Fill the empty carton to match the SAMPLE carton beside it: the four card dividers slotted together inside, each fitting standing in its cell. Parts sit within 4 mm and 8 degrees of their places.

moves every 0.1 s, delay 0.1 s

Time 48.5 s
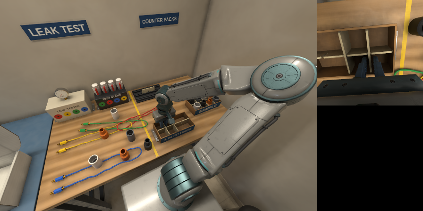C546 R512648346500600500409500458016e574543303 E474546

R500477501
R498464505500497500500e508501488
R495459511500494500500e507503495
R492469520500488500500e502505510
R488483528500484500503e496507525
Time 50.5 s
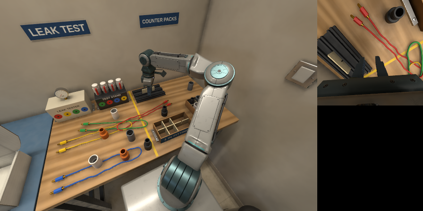C546 R491629398500600499490499400026e560567344 E474546

R487500532501482500500
R486499532501482500500
R486499532500482500500
R488499529500483500503
R490499525501486500500
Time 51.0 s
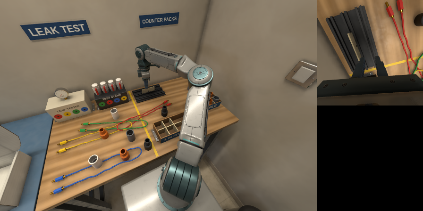C546 R484629415500600499524499403026e547576355 E474546

R492500519501489500500
R495500513501493500500
R498500506
R500500502500499500500
R500500500
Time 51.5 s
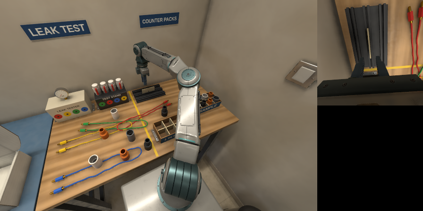C546 R480629424500600500541500409029e538580359 E474546

hold
R500501500
R500507500
R500515500
R501524499
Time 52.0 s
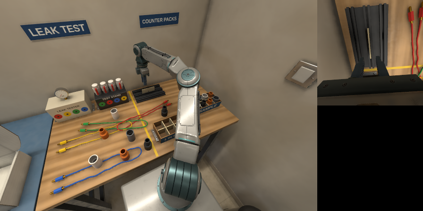C546 R480630424500600500541500409029e538581359 E474546

R501528499
R501527500
R500523500
R500518500
R500514500
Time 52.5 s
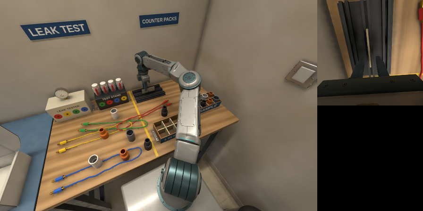C546 R480643424500600500541499409029e541586361 E474546

hold
hold
hold
R500500500500499500500
R500500500500499500471
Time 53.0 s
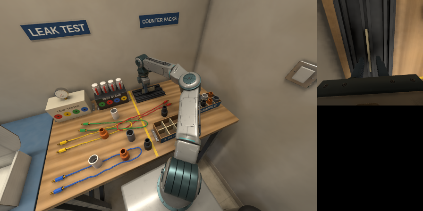C546 R480647424500600500541500409029e542587361 E474546

hold
hold
hold
R500498500
R500489500
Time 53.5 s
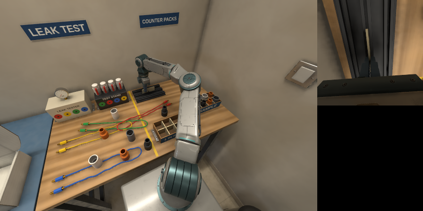C546 R480647424500600500542499409003e542587361 E474546

R501477499500501500500
R505464493500504500500e504484493
R510458487500508500500e511479489
R517464480500513500500
R521476475500517500500
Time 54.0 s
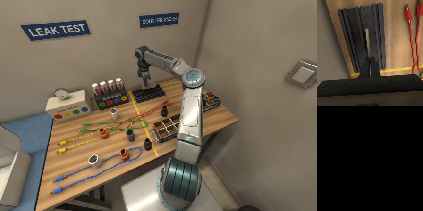C546 R483632420500600500534500406003e543581358 E474546

R523488472500519500500
R524495471499519500500
R523498472499519500500
R523499473499519500500
R523500472500519500500
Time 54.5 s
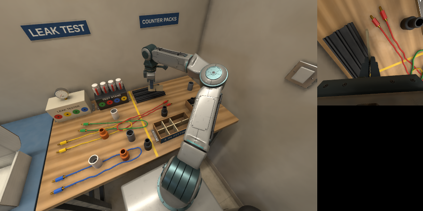C546 R495627406500600500500500400003e559570347 E474546

R524501472500519500500
R524500472499519500500
R523500472499518500500
R523500472500518500500e520488471
R523500472500519500500
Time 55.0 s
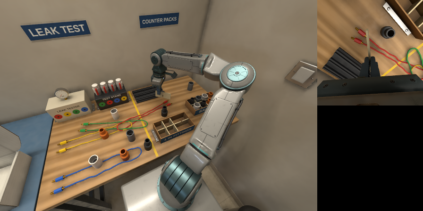C546 R508627391500600500466500406003e571562333 E474546

R523500472499519500500
R523500472499519500500
R523500472500518500500
R523500472500518500500
R523500472499519500500e512489465
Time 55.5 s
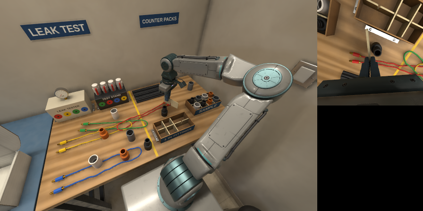C546 R521626375500600501434500425003e580552311 E474546

R523500473499519500500e511491465
R523500473500519500500e508491463
R522501472500518500500e506491462
R521505475499517500500e505493467
R518510479499514500500e504496475
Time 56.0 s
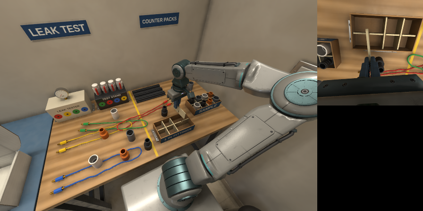C546 R532627362500600501414500449003e584549296 E474546

R510514488500508500500e503500488
R504515495
R501511500
R500504501500500500500
hold
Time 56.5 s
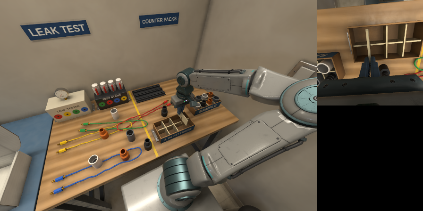C546 R535633357500600500409500458003e586548289 E474546

hold
R501507498
R502514496
R502518497
R501518499
R500518500
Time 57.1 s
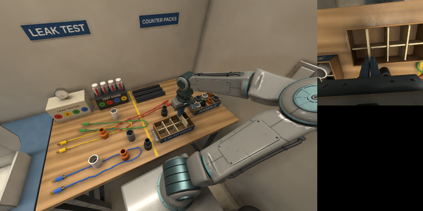C546 R536638356500600500409500458003e586549290 E474546

R500517499e502505509
R500516500e503505509
R500515500e502504508
R500510500e500502505
R500504500500500500513e500501502
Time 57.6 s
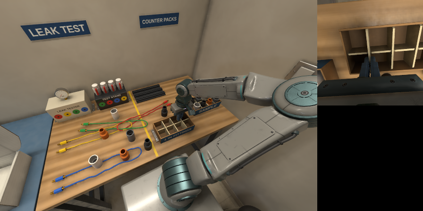C546 R536648356500600500409500458003e587551295 E474546

Re500501501
hold
hold
hold
hold
R500489500
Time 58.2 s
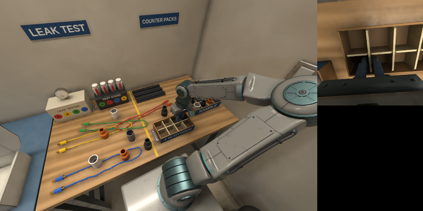C546 R536648356500600500409500458016e587551295 E474546

R500477501500501500500
R502465504500502500500
R504460511501503500507e497494489
R509464525501506500500e496496499
R514473538502510500506e494499512
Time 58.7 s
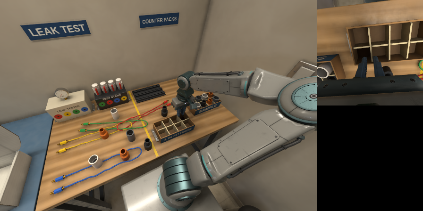C546 R537633360500600501408500461023e585548291 E474546

R517483546503512500500e494501520
R519487548503513500505e495503524
R519490548503513500500e495505527
R519490549503513500506
R519490549504513500500
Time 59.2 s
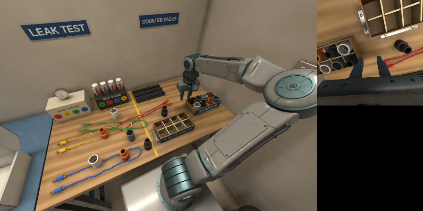C546 R546625381500600505402501480034e583549300 E474546

R519490549504513500506
R519490549503513500500
R519490549503513499506
R519490549504513499500
R519489548504513500505
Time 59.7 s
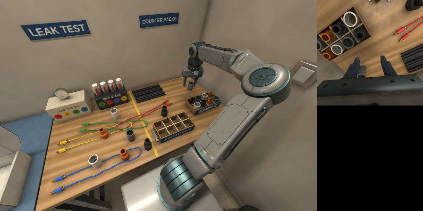C546 R556620407502600509400501504052e579555317 E474546

R519490548504513500500
R519491548504512500504
R516491544503511500500
R515492538503510500500
R511494528502508499500
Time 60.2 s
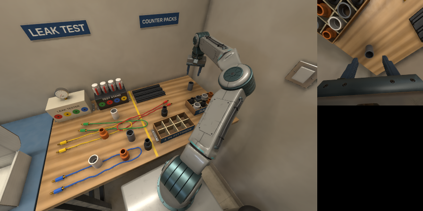C546 R567614433504599515404500528061e569567339 E474546

R508497518502505499500
R504498509
R501499503501501500503
hold
hold
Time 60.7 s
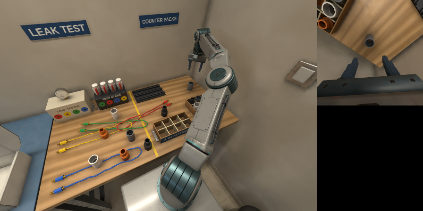C546 R569613440506598516406500535064e566571344 E474546

hold
hold
R500502500
R500509500e500510501
R500518500e499520501
R500524500e499525501
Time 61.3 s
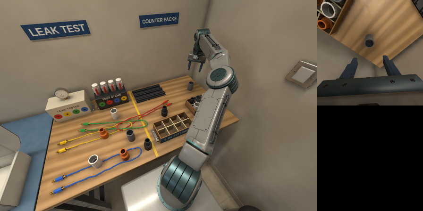C546 R569613440506598517406500535064e566571343 E474546

R500525500e500524500
R500524500e500524500
R500520500e499523501
R500511500e499515501
Re500505501
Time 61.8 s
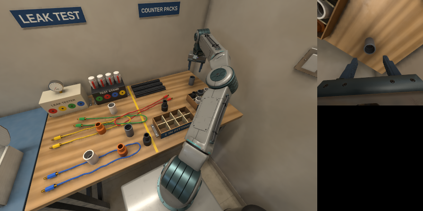C546 R569613440506598516406500535064e566571343 E474546

hold
hold
hold
hold
R500510500
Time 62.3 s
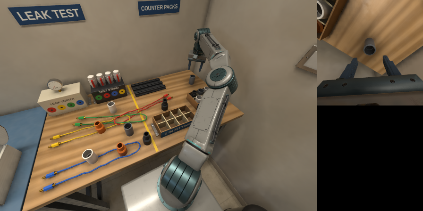C546 R569612440506598516406500535064e566571344 E474546

R500520500
R501527500
R500528499499500500500
R500524499
R499517500500500500500
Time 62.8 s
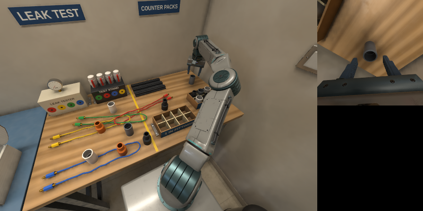C546 R570622440506599516406500535064e570573343 E474546

R500509500
R500503500
hold
hold
R500500500500500500460
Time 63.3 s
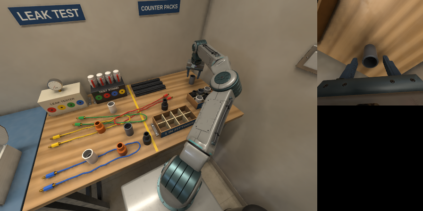C546 R570627440506599516406500535064e571574343 E474546

R500500500500500500460
R500500500500500500460
R500500500500500500490
R500498500500500500490
R500488500500500500490
R499476498
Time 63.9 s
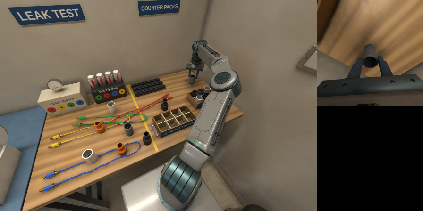C546 R570627440506599516406500535040e571574343 E474546

R497464490
R495458479
R492463465
R489473455
R488483449
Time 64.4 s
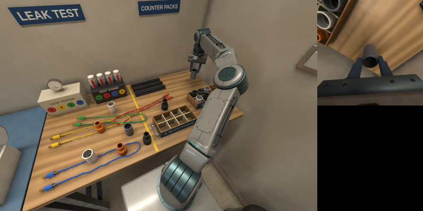C546 R568610432506598516406500535040e571564335 E474546

R487490446
R487496445499500500500
R487499445
R487500445e494472449
R487501445
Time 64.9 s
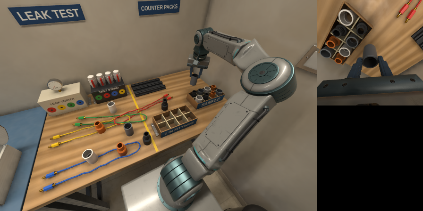C546 R561605404507598516406501535040e575547308 E474546

R487501445
R487501446
R487501446e492487450
R487501445e497494451
R488500445e503501451
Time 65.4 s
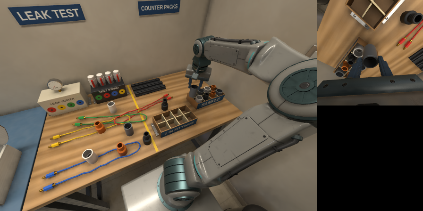C546 R554605376507598517406501535040e569535281 E474546

R487501446e508507453
R488504452e511510459
R491508460e511511468
R495513476e507508482
R498515490e503503495
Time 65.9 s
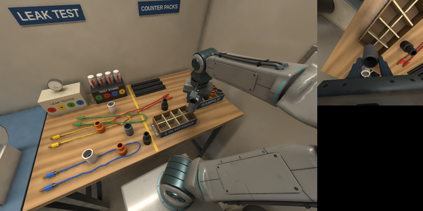C546 R548607350507598517406500535040e573538258 E474546

R499511499e501500501
Re500500502
R500500500
hold
R500501500
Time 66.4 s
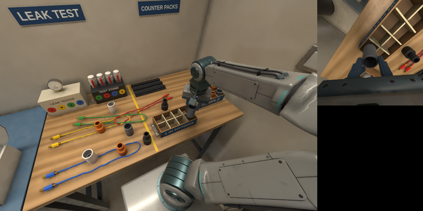C546 R547611347506598516406500535040e574539257 E474546

R500509500
R500518499
R500524499e499499506
R500526499e499498508
R500523500e498498508
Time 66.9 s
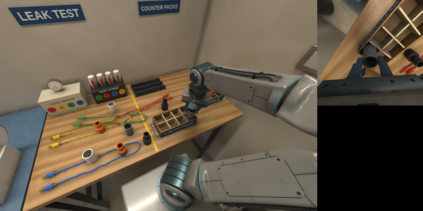C546 R547618347506598516406500535040e573539258 E474546

R500518500e498498507
R500510500500500500500e499499504
R500504500500500500513
R500501500
hold
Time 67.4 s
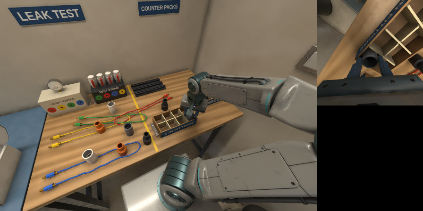C546 R547626347506598516406500535053e572538261 E474546

hold
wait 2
R499490501
R496479503499500500500
R486474511497500501500
R475476520496500501500e486489527
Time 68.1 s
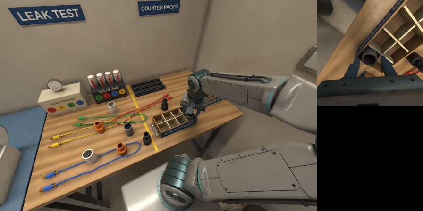C546 R547622348506599516406500535053e572538260 E474546

R466484528495500502500e477485538
R462491530495500502497e468484544
R460496532495500502500e462485545
R460498531495500502500e457487542
R465498528495500502500
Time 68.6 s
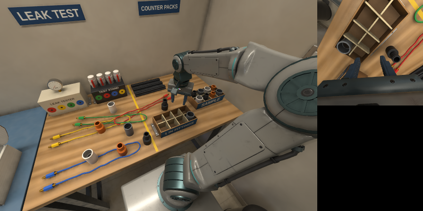C546 R530614362503600507406501535050e559530279 E474546

R470498524496500502500
R478499518
R485500513499500501500
R491500507
R497500502
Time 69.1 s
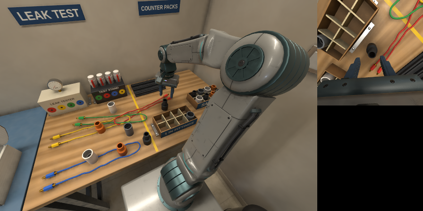C546 R516613373501600500406501535050e549530296 E474546

hold
hold
R500510499
R500519499
R500525499
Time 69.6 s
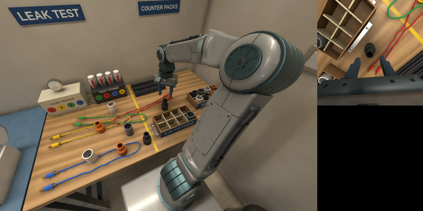C546 R515615373500600500406500535050e549530297 E474546

R500525499
R500522499
R500516500
R500508500
hold
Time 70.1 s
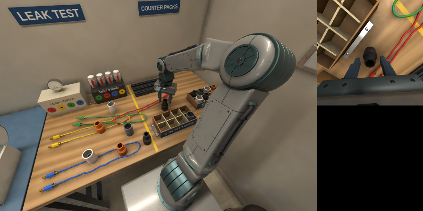C546 R515627373500600500406500535050e552532302 E474546

R500500500
hold
R500500500499500500460
R500500500499500500460
R500500500500500500460
R500500500500500500475
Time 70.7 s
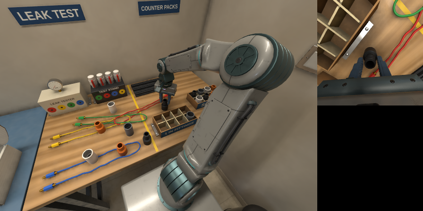C546 R515627373500600499406501535025e552533302 E474546

R500498500
R500489500
R499477499
R498464495
R497457489
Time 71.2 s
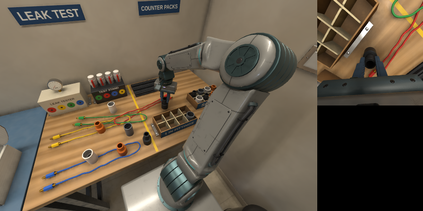C546 R515623373500600499406501535024e551532300 E474546

R494462477e488489465
R491472467e505495467
R490484458
R488493452
R488502453
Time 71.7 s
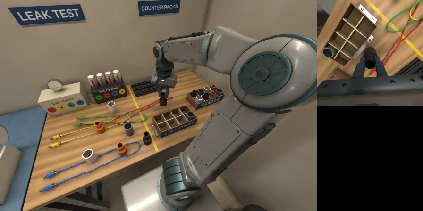C546 R511606360500600500406500535024e550528283 E474546

R489508459
R493513473
R497516487
R499513497
hold
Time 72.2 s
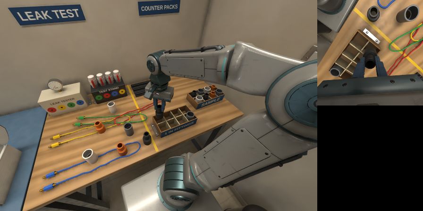C546 R506610343500600500406500535024e559530276 E474546

hold
hold
R500509502
R500520503e493498506
R499527502
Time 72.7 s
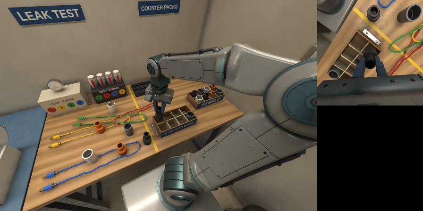C546 R506613343500600499406500535024e557530276 E474546

R500527501
R500524500
R500519500
R500511500
R500504499500500500515
